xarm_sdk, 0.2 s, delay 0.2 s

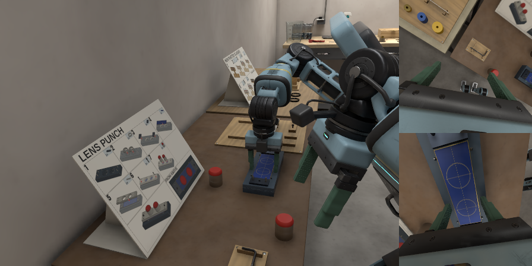R 446 -201 35, -1 -1 -100, -94 34 1, 68. L 449 255 246, 34 -1 -94, -1 -100 1, 110. Base. Camera 606 680 556, 5 -91 -40, -100 -2 -7
right.set_servo_cartesian([446.1, -201.4, 34.5, 179.5, -1.0, -109.6])
right.set_gripper_position(527)
left.set_servo_cartesian([449.4, 255.2, 245.6, 179.5, -20.1, -0.2])
left.set_gripper_position(850)
base.move(0.0, 0.0, 0.0)

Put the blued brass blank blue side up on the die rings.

right.set_servo_cartesian([438.3, -226.1, 69.2, 179.6, -0.9, -103.0])
left.set_servo_cartesian([449.5, 255.5, 245.4, 179.5, -20.1, -0.2])
base.move(0.1, -0.1, 0.0)
